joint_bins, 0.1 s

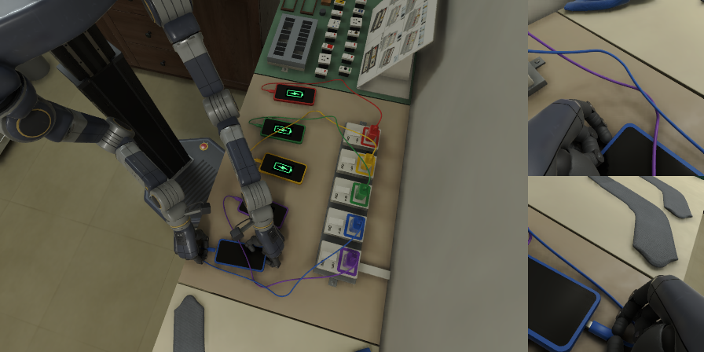R joints 81 -20 -81 99 -40 -60 62, 474 -171 -3, 27 20 -94, 59 -81 0, 0, tips 18 39 106, 19 53 108, 7 45 62, -10 43 56, -22 42 50. L joints -17 42 -14 49 14 -53 37, 611 -79 3, -13 -44 -89, -99 -2 16, 27, tips 18 -19 106, 16 -76 108, 6 -44 74, -10 -40 66, -21 -39 59. Torso joints 580. Base. Camera 708 -115 920, -26 25 -93, 75 66 -4

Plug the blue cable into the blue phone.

133 126 123 126 123 127 131 0 128 128 128 128 128 128 128 128 128 128 128 128 128 128 128 128 128 128 128 128 128 128 31 128 128 128 128 128 128 128 128 128 128 128 128 128 128 128 128 128 128 128
